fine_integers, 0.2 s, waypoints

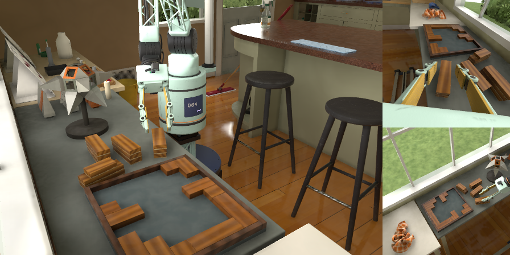R 624 -459 95, 74 -31 -60, -38 -92 0, 65. Base. Camera 1561 -887 581, -77 47 -44, 53 85 -2
62441,-45867,9469,26139,-5229,13035,6451,0,0,0

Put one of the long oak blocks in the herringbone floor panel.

62441,-45866,8669,26191,-5120,13062,6449,-18,-3,0
